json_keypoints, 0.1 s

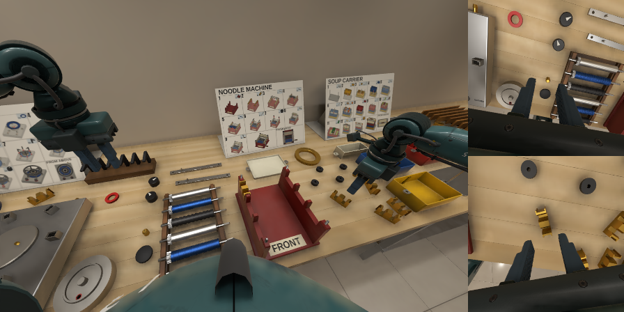R 411 -380 96, 0 1 -100, 59 -81 -1, 38. L 379 309 226, 0 1 -100, 26 -96 -1, 32. Base. Head 0 42. Camera 113 0 491, 74 0 -67, 0 -100 0
{"right": {"points": [410.9, -380.8, 216.4, 393.8, -356.7, 96.6, 427.8, -403.1, 96.2]}, "left": {"points": [378.3, 307.8, 345.7, 385.6, 283.8, 225.5, 372.0, 333.6, 225.8]}, "base": [0.0, 0.0, 0.000], "head": [-0.001, 0.733]}

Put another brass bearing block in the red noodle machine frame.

{"right": {"points": [416.1, -375.6, 198.4, 397.7, -352.7, 78.6, 432.1, -398.8, 78.3]}, "left": {"points": [378.4, 307.7, 345.5, 385.6, 283.7, 225.4, 372.0, 333.6, 225.7]}}
